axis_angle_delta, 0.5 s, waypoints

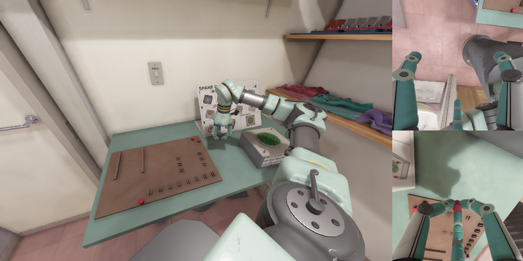R 397 -500 106, 1 0 -100, -77 64 0, 11, tips 0 -15 146, 11 7 146, -11 7 146. L 318 265 347, 0 0 -100, 22 -98 0, 142, tips 0 82 147, 71 -41 147, -71 -41 147. Base. Head -42 36. Camera 89 -60 527, 60 -54 -59, -67 -74 0

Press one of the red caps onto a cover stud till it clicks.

right position: -15.5 -11.7 4.0; rotation: -0.45 0.49 0.74 0.7; gripper: 1.0; thumb: 0.0 2.1 -1.2; index: -2.4 -1.6 -1.9; middle: 2.5 -1.5 -1.9
left position: 0.0 0.0 0.0
base: 0.0 0.0 0.0
